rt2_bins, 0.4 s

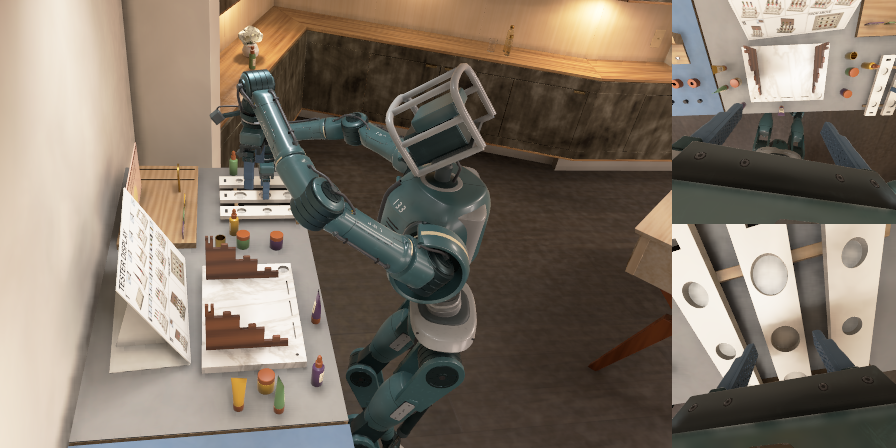R 541 -495 31, 0 0 -100, 27 -96 0, 78. L 467 82 451, 0 0 -100, 0 -100 0, 110. Base. Camera 231 1291 1188, 2 -82 -58, -99 -10 10

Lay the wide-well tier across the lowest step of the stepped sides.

0 128 127 124 128 128 128 75 128 128 128 128 128 128 0 128 128 128
